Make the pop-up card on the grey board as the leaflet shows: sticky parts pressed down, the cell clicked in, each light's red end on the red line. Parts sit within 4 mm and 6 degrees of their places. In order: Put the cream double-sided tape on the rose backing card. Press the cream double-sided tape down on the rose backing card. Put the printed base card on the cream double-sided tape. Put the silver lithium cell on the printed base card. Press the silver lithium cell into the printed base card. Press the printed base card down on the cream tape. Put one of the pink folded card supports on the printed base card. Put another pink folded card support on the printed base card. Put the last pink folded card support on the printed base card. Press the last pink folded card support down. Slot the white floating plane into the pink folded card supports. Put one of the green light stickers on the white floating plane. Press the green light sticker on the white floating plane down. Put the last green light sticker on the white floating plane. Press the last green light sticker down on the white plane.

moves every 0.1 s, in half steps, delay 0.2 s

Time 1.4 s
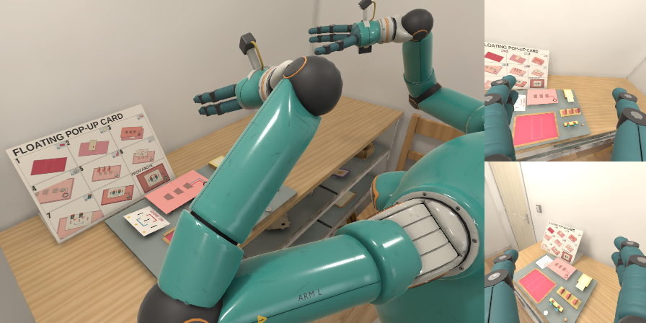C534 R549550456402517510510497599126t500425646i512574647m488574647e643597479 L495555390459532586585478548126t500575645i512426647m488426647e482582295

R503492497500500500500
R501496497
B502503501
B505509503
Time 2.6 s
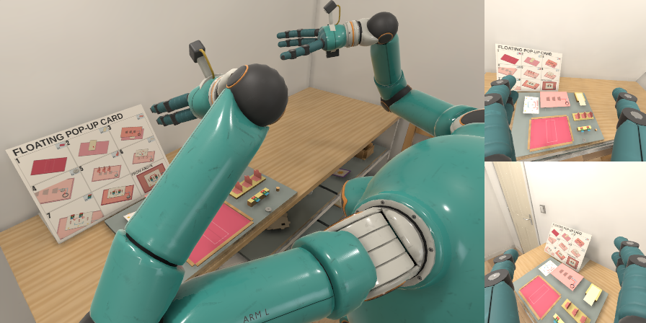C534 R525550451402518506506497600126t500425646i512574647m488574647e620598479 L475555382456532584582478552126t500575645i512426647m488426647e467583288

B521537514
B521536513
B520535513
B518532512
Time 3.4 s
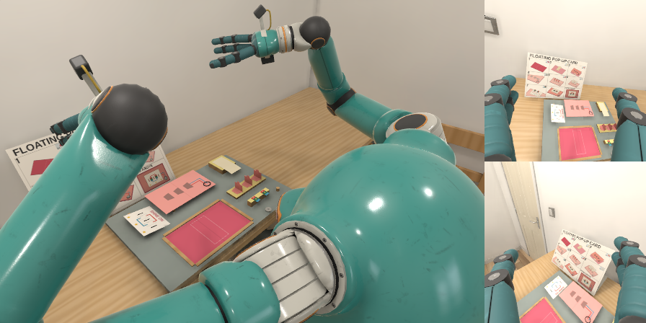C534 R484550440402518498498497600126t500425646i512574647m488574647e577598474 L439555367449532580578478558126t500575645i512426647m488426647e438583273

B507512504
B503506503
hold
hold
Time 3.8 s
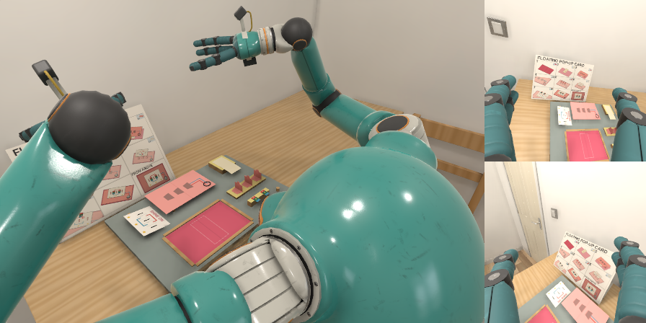C534 R474550437402518497496497600126t500425646i512574647m488574647e565598473 L431555363448532579577478560126t500575645i512426647m488426647e431583268

hold
hold
hold
hold
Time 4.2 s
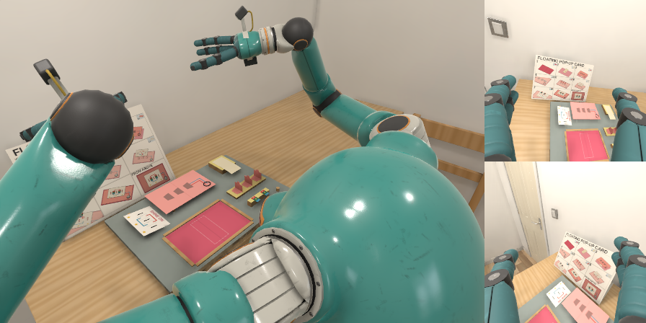C534 R475550437402517497496497600126t500425646i512574647m488574647e565598472 L432555363448532579577478560126t500575645i512426647m488426647e431583268

hold
E499501
E484507
E455520
E421535
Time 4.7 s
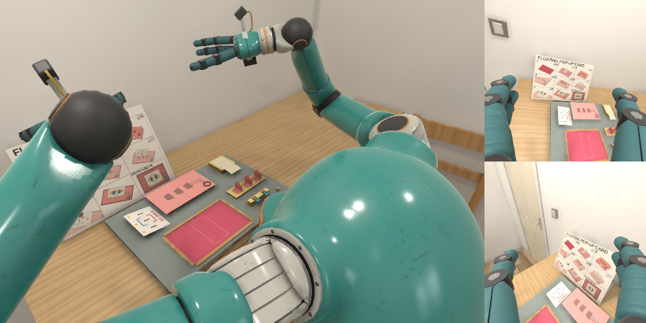C534 R475550437402518497496497600126t500425646i512574647m488574647e565598472 L431555363448532579577478560126t500575645i512426647m488426647e431583268

E394547
E382553
E389550
E414539
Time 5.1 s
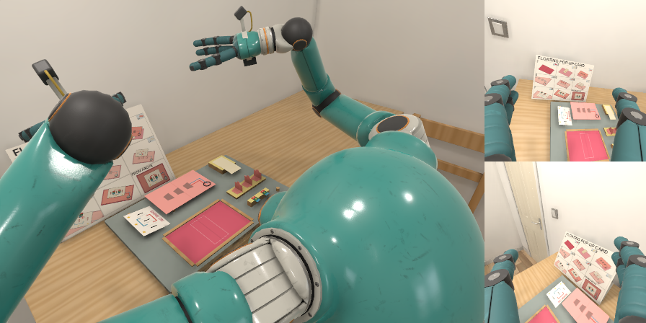C534 R475550437402518497496497600126t500425646i512574647m488574647e565598472 L431555363448532579577478560126t500575645i512426647m488426647e431583268

E449523
hold
hold
hold
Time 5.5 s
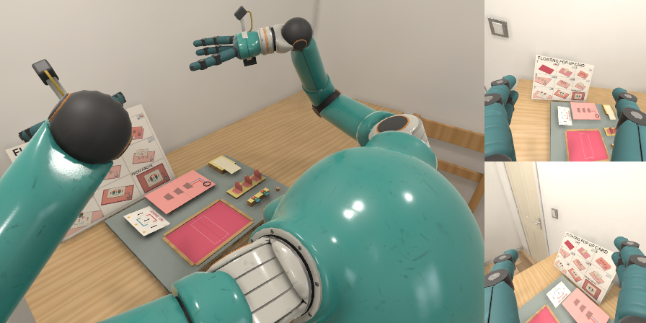C534 R475550437402518497496497600126t500425646i512574647m488574647e565598472 L431555363448532579577478560126t500575645i512426647m488426647e431583268

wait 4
R499498502502500501500
R498494503506500505500
R496490505512500507500
R495484506517502510500
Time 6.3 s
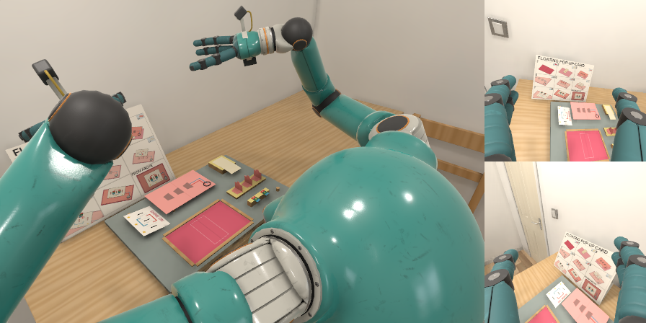C534 R475550437402517497496497600126t500425646i512574647m488574647e565598472 L431555363448532579577478560126t500575645i512426647m488426647e431583268

R494476508522502514500
R493470510528504519500
R493464512536504522500
R494462511542506524500
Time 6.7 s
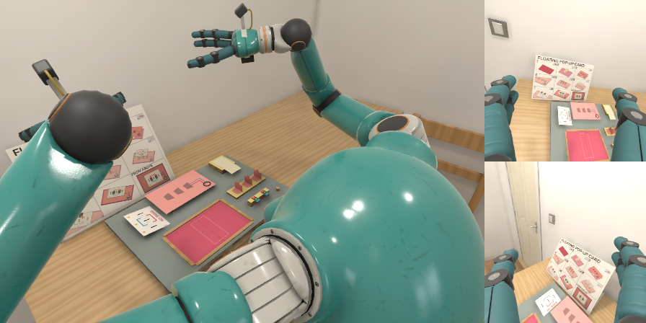C534 R474546438401510499498484599126t500425646i512574647m488574647e565598473 L431555363448532579577478560126t500575645i512426647m488426647e431583268

R497458510548508526500
R500452507555510527500
R504448505563512530500
R507448500569514532500
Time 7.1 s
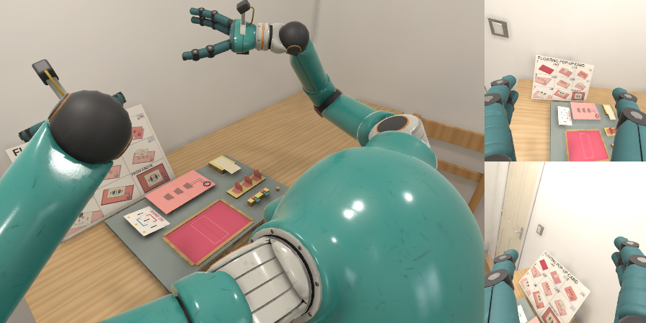C534 R472537441400492504507455589126t500425646i512574647m488574647e566598473 L431555363448532579577478560126t500575645i512426647m488426647e431583268

R510450493573516533500
R515450484580520533500
R518452476586522535500
R522458467592526537500
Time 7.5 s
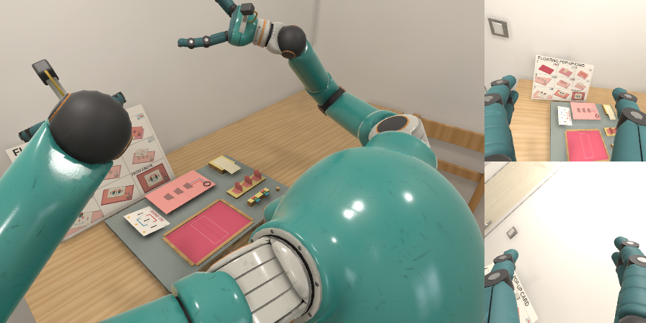C534 R474525441405468504529422555126t500425646i512574647m488574647e569597474 L431555363448532579577478560126t500575645i512426647m488426647e431583268

R524470458597530538500e512502501
R527482448601532539500e512504501
R524496438604534538500e513500502
R523510432607534541500
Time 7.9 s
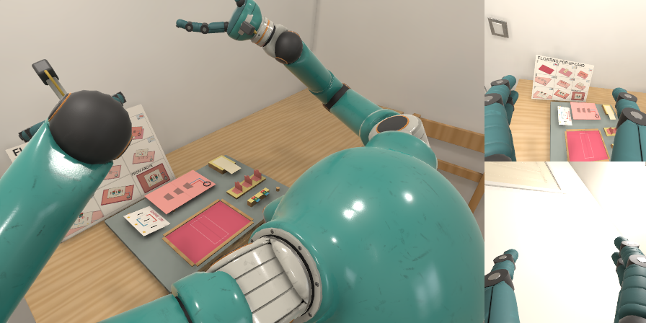C534 R479515434417445492556418487126t500425646i512574647m488574647e573596474 L431555363448532579577478560126t500575645i512426647m488426647e431583268

R520526427610534543500
R515548426613534546500
R511568428615532547500
R508586436615530547500
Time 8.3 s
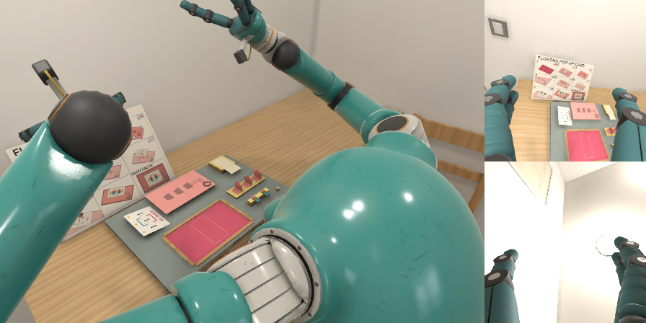C534 R484516419429439464560475424126t500425646i512574647m488574647e576595475 L431555363448532579577478560126t500575645i512426647m488426647e431583268

R504602445618526546500e519492502
R498616456619520545500e519488502
R496628472619514545500e517490500
R494638491619508542500e519492502
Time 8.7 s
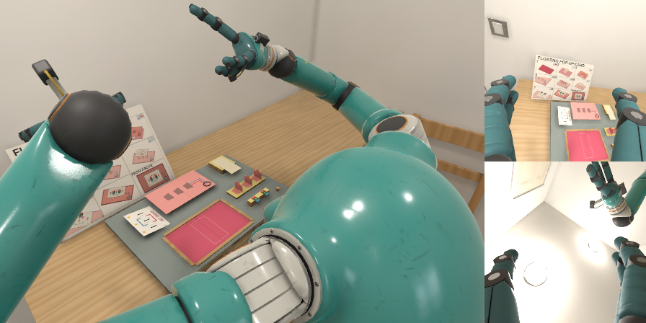C534 R485534404434461436533562429126t500425646i512574647m488574647e580595475 L431555363448532579577478560126t500575645i512426647m488426647e431583268

R494644511617504538500e519492502
R497644528615498534500e517492500
R499640544612492527500
R503634560609486522500
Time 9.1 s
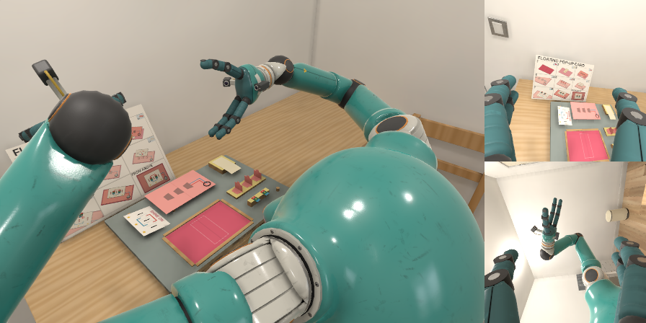C534 R484564400433504426501600505126t500425646i512574647m488574647e584593475 L431555363448532579577478560126t500575645i512426647m488426647e431583268

R508624576604482516500
R512612587601480509500e513492500
R517598593596480502500e510494500
R522586597588478496500e510494500
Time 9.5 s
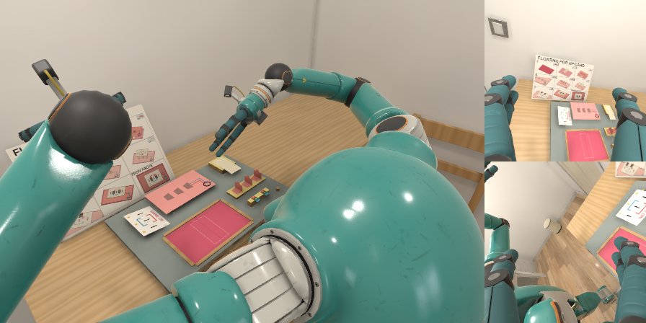C534 R484595413433548443482563575126t500425646i512574647m488574647e588592475 L431555363448532579577478560126t500575645i512426647m488426647e431583268

R527574598582478491500e511494498
R529558597574478488500e511492498
R531546591566480485500e508494499
R532538587562482481500e507496500
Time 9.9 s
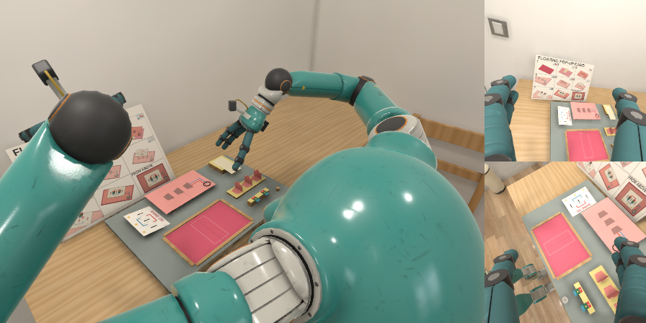C534 R488615434440576477468503595126t500425646i512574647m488574647e591591475 L431555363448532579577478560126t500575645i512426647m488426647e431583268

R533526580556484482500e506494499
R531518571547486481500e506496499
R530514563540488480500e503498500
R527506553535490484500e503496500
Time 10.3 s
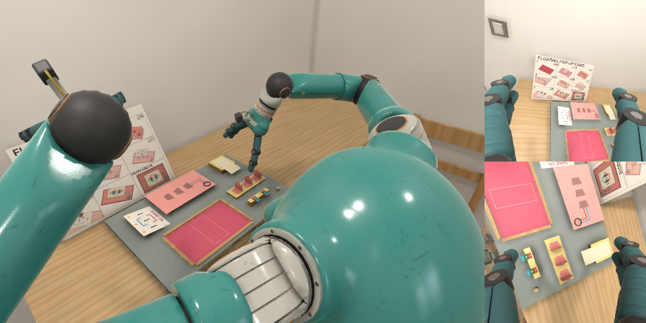C534 R495624454451586508454466582126t500425646i512574647m488574647e593590475 L431555363448532579577478560126t500575645i512426647m488426647e431583268

R525506544529492484500e503498500
R519502534522494487500e501498498
R514500525516496489500e500498500
R509504514510498493500e502502501
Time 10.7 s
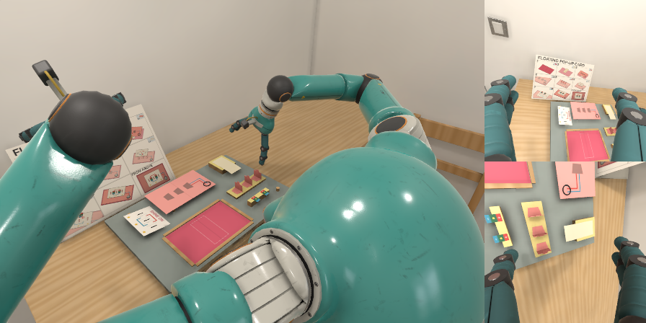C534 R502627467461587528443452567126t500425646i512574647m488574647e594589475 L431555363448532579577478560126t500575645i512426647m488426647e431583268

R504500508
hold
hold
hold
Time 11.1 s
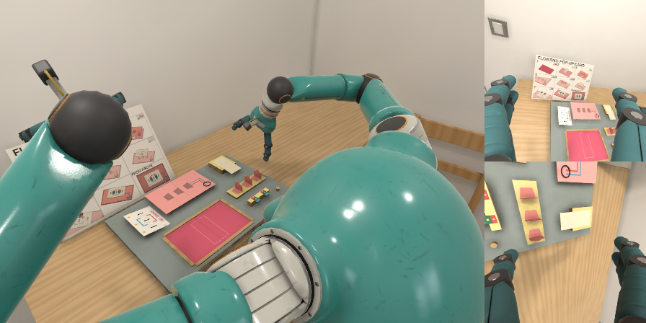C534 R504627471464587535439450561126t500425646i512574647m488574647e595589474 L431555363448532579577478560126t500575645i512426647m488426647e431583268

hold
R488520513t500507500i500493500m500493500 L497532510491516498500t500495500i500505500m500505500
R472542527t500512500i500488500m500488500 L494566521484534495500
R458562539t500511500i500489500m500489500 L491586528479544494500t500495500i500505500m500505500
R451570545500498500500t500509499i500490499m500490499 L490590530478546496500t500496500i500504500m500504500
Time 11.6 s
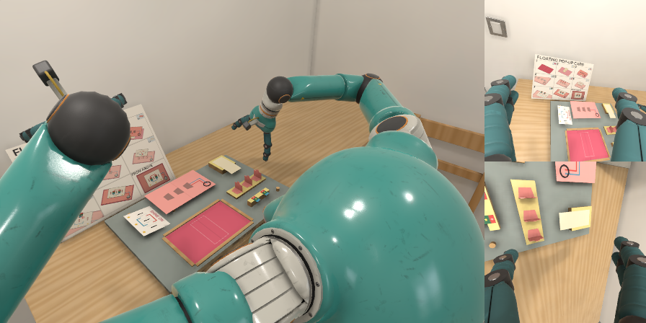C534 R504627471464586535439450561126t500425646i512574647m488574647e594590475 L431555363449533580578479559126t500575645i512426647m488426647e430586269

R460578540t500507500i500489500m500489500 L492592531476548495500t500496500i500505500m500505500
R473576530t500506500i500489500m500489500 L493592532476550495500
R485566516t500506500i500488500m500488500 L492592531476548495500t500497500i500504500m500504500
R494550505t500506500i500489500m500489500 L490592533476548495500t500497500i500504500m500504500
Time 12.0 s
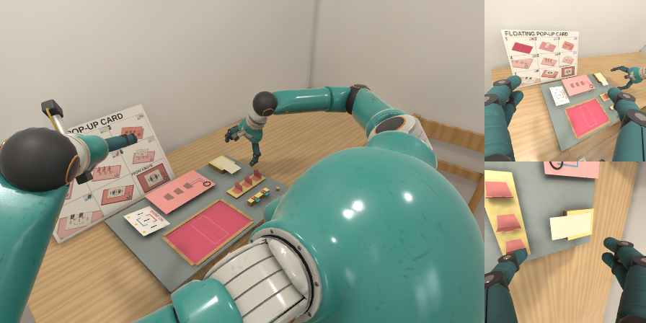C534 R494643481465587535438450561101t500439646i512558647m488558647e588599475 L430577370482549585594483530117t500568646i512434647m488434647e429604273

R500528500t500507500i500489500m500489500 L490594533476548495500i500504500m500504500e490530543
R500510500t500508500i500488500m500488500 L490594533476548495500t500497500i500504500m500504500e487528553
Rt500509500i500488500m500488500 L490592533476548495500t500497500i500504500m500504500
Rt500509500i500488500m500488500 L489594534476548495500t500497500i500504500m500504500
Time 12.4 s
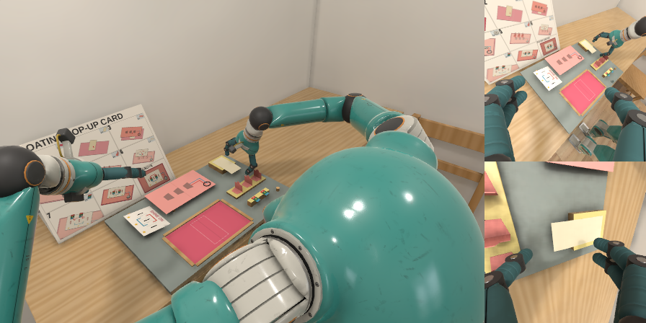C534 R491654483465587535439450561083t500446646i512546647m488546647e587604474 L429596377511562578598482501109t500564646i512438647m488438647e427613280

Rt500509500i500488500m500488500 L491594536476548495500t500497500i500504500m500504500
Rt500509500i500495500m500495500 L492594537478548496500t500497500i500504500m500504500
Rt500511500i500495500m500495500 L492594537477548498500t500497500i500504500m500504500e487496580
Rt500512500i500496500m500496500 L491594536477546498500t500497500i500504500m500504500e486480582
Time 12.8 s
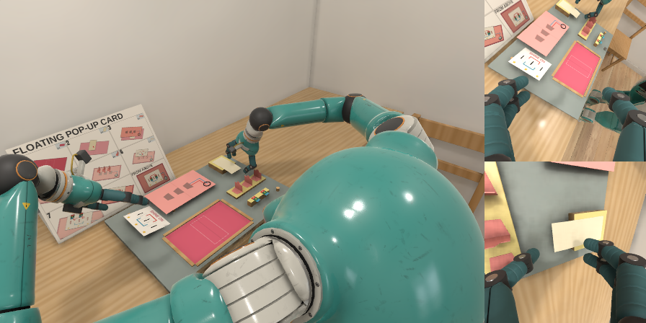C534 R491654483464587535439450561057t500457646i512531647m488531647e587604474 L428619384542574553590473466100t500560646i512443647m488443647e424617295

Rt500508500i500499500m500499500 L492592534478544496500t500497500i500505500m500505500e490472583
Rt500503499i500495499m500495499 L494590531481540496500t500496500i500505500e496472582
Rt500504500i500499500m500499500 L496574519486526499500t500496500i500505500m500505500e499482557
Rt500504499i500497499m500497499 L497554508494512501500t500496500i500505500m500505500e502498527
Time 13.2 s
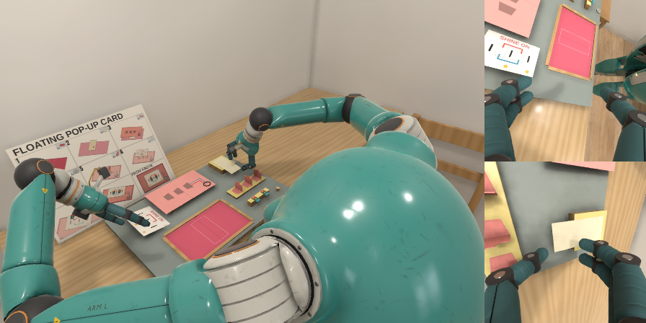C534 R491654483464587535439450561040t500469646i512526647m488526647e587604474 L427640391559578522572462442092t500557646i512448647m488448647e422614313

Rt500508498i500496499m500496499 L499528502499502502500t500496500i500505500m500505500
Rt500501500i500499500m500499500 Lt500496500i500505500m500505500
Rt500500501i500501501m500501501 L500502500t500496500i500505500m500505500
Lt500496500i500505500m500505500
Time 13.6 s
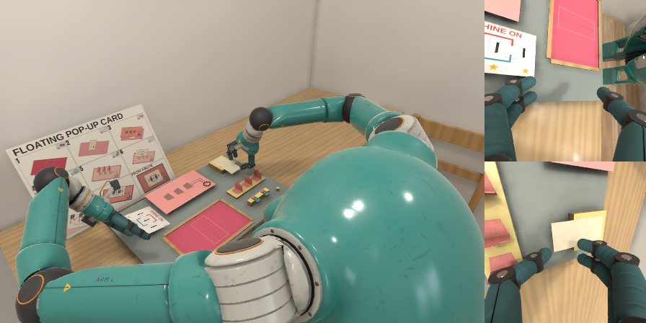C534 R491654483464586535439450561033t500474645i512524646m488524646e587604474 L426652394562578509564457436082t500553646i512453647m488453647e423612321

Lt500496500i500505500m500505500
Ri500501500m500501500 Lt500496500i500505500m500505500
Lt500496500i500505500m500505500
Lt500496500i500505500m500505500
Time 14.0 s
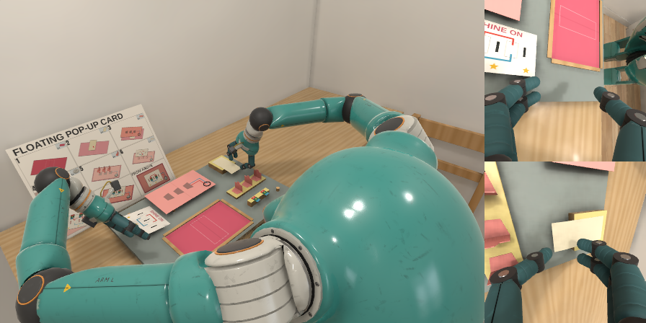C534 R491654483464587535439450561033t500474646i512524647m488524647e587604474 L426652394561579509564458436072t500548646i512459647m488458647e423612321

Lt500496500i500505500m500505500
Lt500496500i500505500m500505500
Lt500495500i500505500m500505500
Lt500495500i500505500m500505500
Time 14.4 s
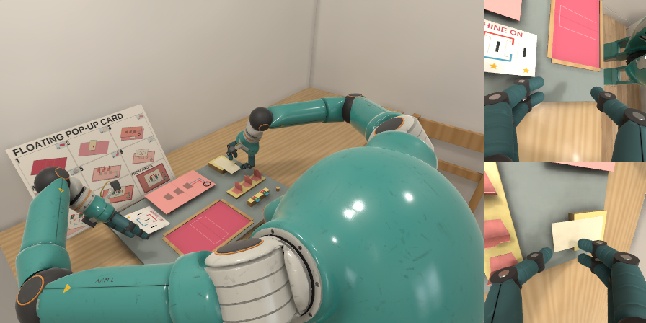C534 R491654483464587535439450561034t500474646i512525647m488525647e587604474 L426652394561579510564458436063t500544646i512464647m488464647e423612321

Lt500495500i500505500m500505500
Lt500495500i500505500m500505500
Lt500495500i500505500m500505500
Lt500495500i500505500m500505500
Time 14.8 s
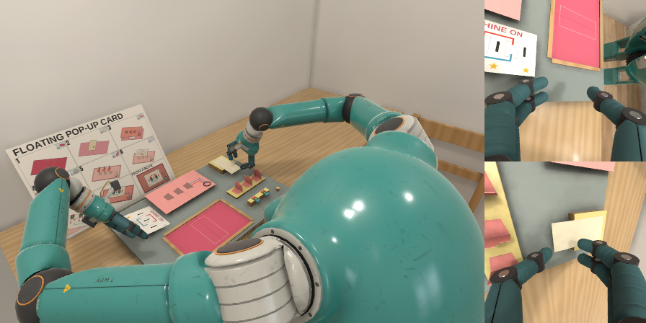C534 R491654483464587535439450561034t500474646i512525647m488525647e587604474 L426652394561579510564458436052t500538646i512469647m488469647e423612321

Lt500494500i500505500m500505500
Lt500494500i500505500m500505500
Lt500494500i500505500m500505500
Lt500494500i500505500m500505500
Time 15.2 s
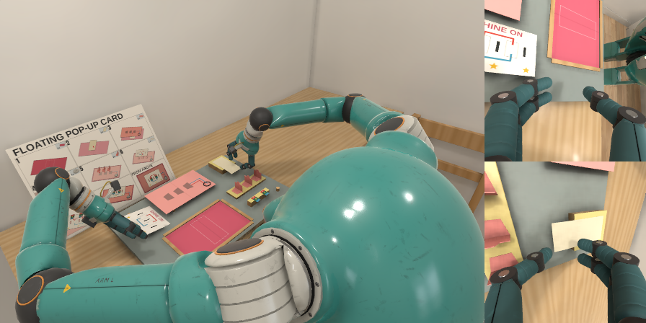C534 R491654483464587535439450561034t500474646i512525647m488525647e587604474 L426652394561579510564458436041t500532646i512475647m488475647e423612321

Lt500494500i500505500m500505500
R493496500 Lt500494500i500505500m500505500
R481488498 Lt500494500i500505500m500505500
R478488499 Lt500494500i500505500m500505500
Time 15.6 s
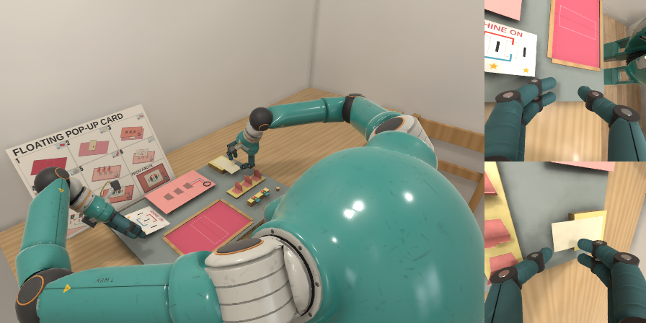C534 R491654483464587535439450561034t500474646i512525647m488525647e587604474 L426652394561579510564458436028t500525646i512481647m488480647e423612321

Lt500494500i500505500m500505500
R497498500 Lt500494500i500506500m500506500
Lt500494500i500506500m500506500
Lt500494500i500506500m500506500
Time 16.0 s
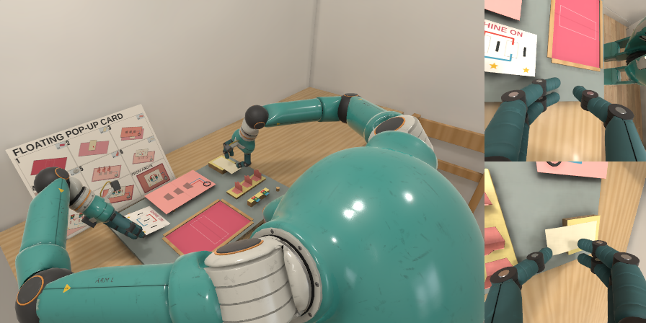C534 R488652483464587535439450561034t500474646i512525647m488525647e583604474 L426652394561579509564458436017t500519646i512485647m488485647e423612321

Lt500494500i500506500m500506500
R500506500 Lt500494500i500505500m500505500
R501522498 Lt500494500
R501536498 Lt500496499i500503499m500503499
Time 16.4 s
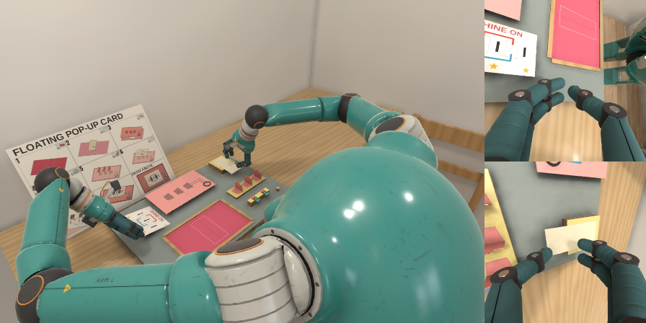C534 R488652483464587535439450561034t500474646i512525647m488525647e583604474 L426652394561579510564458436002t500511646i512493647m488492647e423612321

R498538499 Lt500493497i500505498m500506498
R496530502 Li500505498
R492518507 Lt500493496i500506497m500506497
R489504512t500508500i500493500m500493500 Lt500499499i500501499m500501499
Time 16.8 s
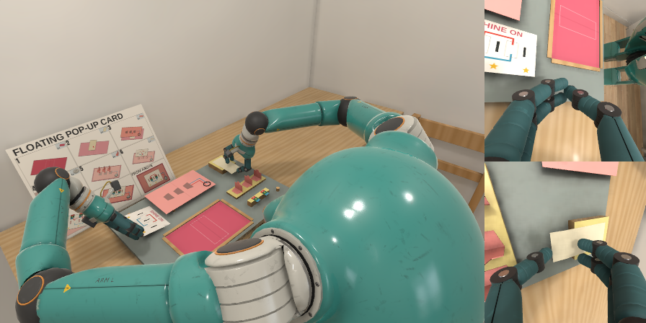C534 R488658483464587535439450561034t500474646i512525647m488525647e583607473 L426652394561579509564458436000t500506645i512496647m488496647e423612321

R488492513t500502499i500498499m500498499
R490486510t500504499i500497499m500497499 Lt500498499i500501499m500501499
R494486505t500506500i500495500m500495500
R499490502t500505500i500496500m500496500
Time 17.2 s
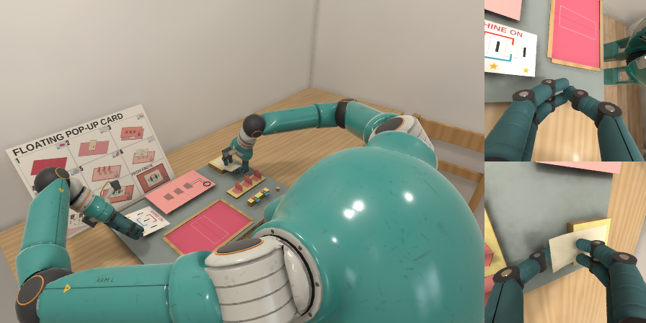C534 R486660485464587535439450561026t500478646i512521647m488521647e581608473 L426652394561579510564458436000t500506645i512497646m488497646e423612321

R501492498t500504500 Li500502500m500502500
R504494495t500503500i500495500m500495500
R504494495t500503499i500498500m500498500
R504496498t500501500i500499500m500499500 Li500502499m500502499
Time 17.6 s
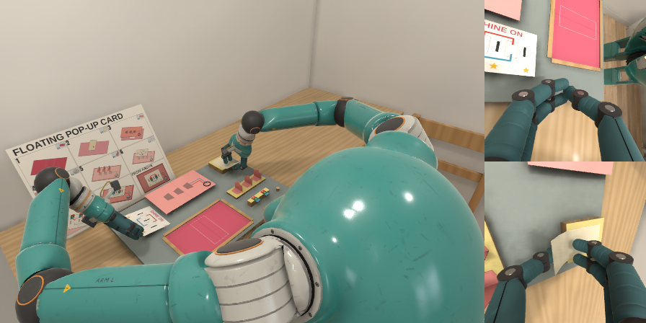C534 R485658485464587535439450561019t500482645i512518646m488518646e581607473 L426652394561579510564458436000t500506645i512497646m488497646e423612321

Rt500502500i500499500m500499500
Rt500503499i500498499m500498499
Rt500501500i500499500m500499500
Rt500502499i500498499m500498499
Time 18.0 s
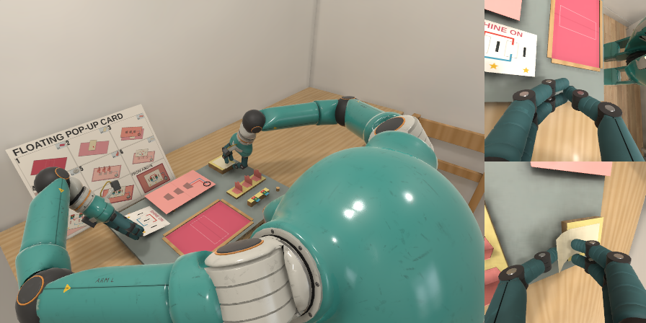C534 R486657485464587535439450561014t500484645i512516646m488516646e582606473 L426652394561579510564458436000t500506645i512497646m488497646e423612321

Rt500503501i500496501m500496501
hold
Rt500503501
Rt500505500i500495500m500495500
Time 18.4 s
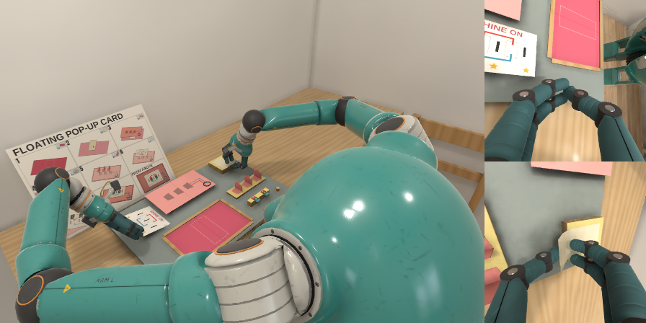C534 R486657485464587535439450561011t500486645i512514646m488514646e582606473 L426652394561579510564458436000t500506645i512497646m488497646e423612321

Rt500505500i500494500m500494500
Rt500505500i500494500m500494500
Rt500502499i500498499m500498499
Rt500503498i500498498m500498498
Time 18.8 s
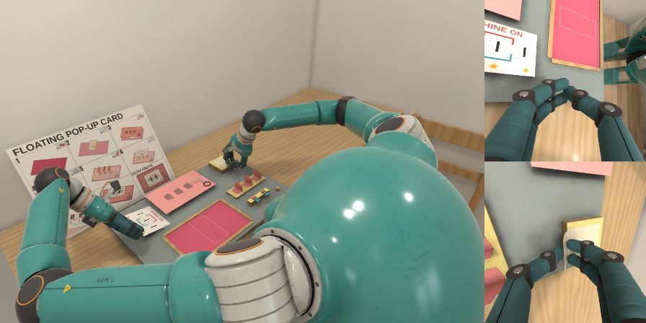C534 R486657485464587535439450561002t500491646i512510647m488510647e582606473 L426652394561579510564458436000t500506645i512497646m488497646e423612321

R500500500
Rt500505498i500496499m500496499
L500500500
hold
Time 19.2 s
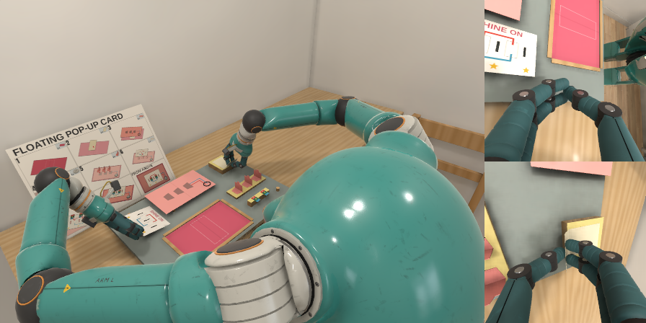C534 R486657485464587535439450561000t500492645i512508646m488508646e582606473 L426652394561579509564458436000t500506645i512497646m488497646e423612321

R497486500
R494472505
R488458513
R484452518501502498500
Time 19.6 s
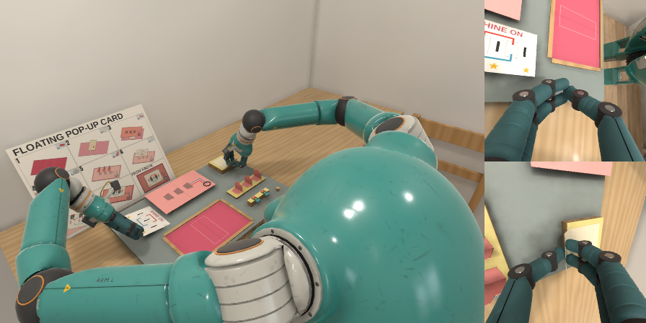C534 R486657485464587535439450561000t500492645i512507647m488507647e581606474 L426652394561579510564458436000t500506645i512497646m488497646e423612321

R481440518
R482432514
R481434488
R478448456
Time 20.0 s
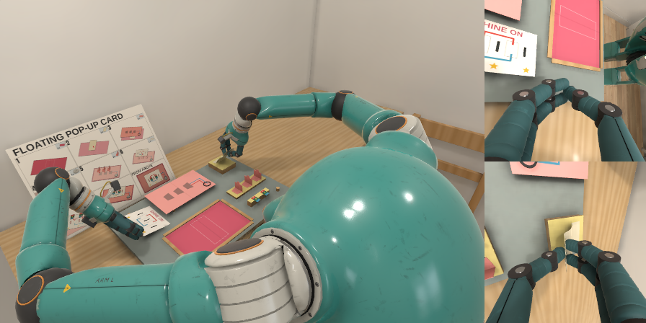C534 R483645488465587536439450561000t500493646i512507647m488507647e578601474 L426652394561579509564458436000t500506645i512497646m488497646e423612321

R474470425
R471488408
R472498401
R473500400502500501500
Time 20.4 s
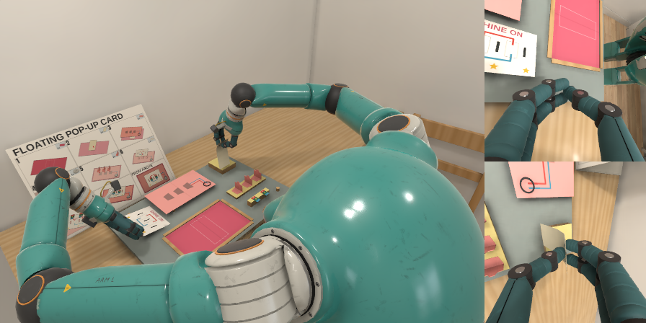C534 R478634480465587535439450561000t500493645i512507647m488507647e571596474 L426652394561579509564458436000t500506645i512497646m488497646e423612321

R473500400
R473500397e431514475
R471500398499500502500
R471500398e427496467
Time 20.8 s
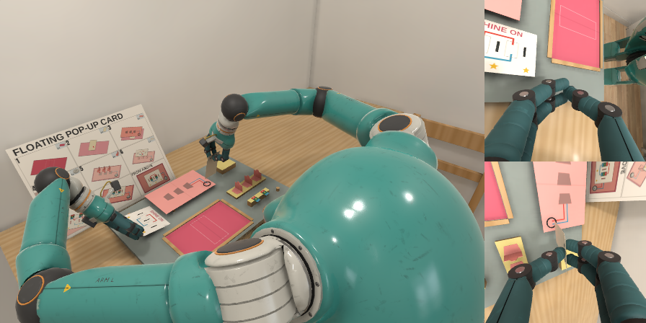C534 R472634458465586536439450561000t500493645i512507647m488507647e558597471 L426652394561579509564458436000t500506645i512497646m488497646e423612321

R473498400e427474465
R475502401e427458460
R477514415500500500500e440472460
R482530434
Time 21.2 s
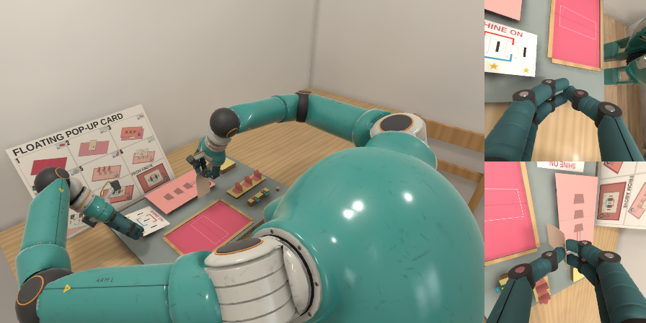C534 R467634438465587535439450561000t500493645i512507647m488507647e542596464 L426652394561579509564458436000t500506645i512497646m488497646e422613321

R490540460
R498544483
R507530488
R519518482
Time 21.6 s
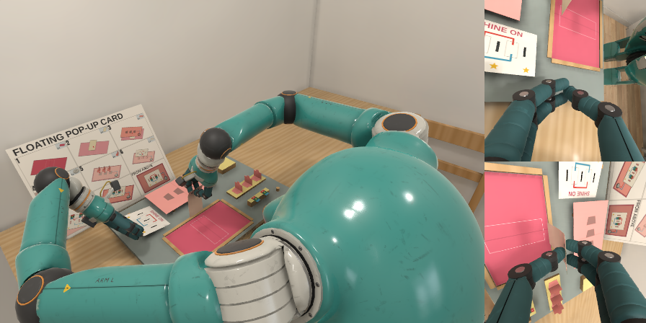C534 R463640420465587536439450561000t500493645i512507647m488507647e532595456 L426652394561579509564458436000t500506645i512497646m488497646e423612321

R524514478e497500500
R524516475e496486499
R522518477e497490498
R521518478e498502496
